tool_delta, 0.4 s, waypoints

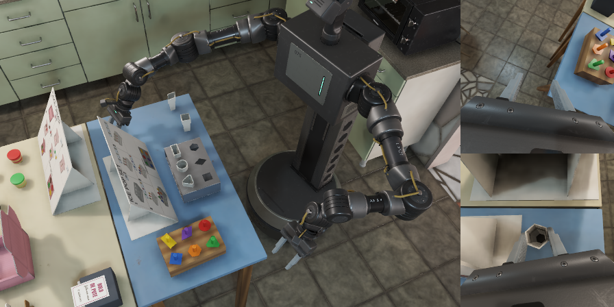R -486 1420 1110, -47 81 -36, -61 0 80, 40. L 197 1315 509, -47 81 -35, -59 0 80, 57. Camera 1501, 2 82 58, 100 -2 0

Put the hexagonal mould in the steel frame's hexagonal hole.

R524496441502500498489 L500500500
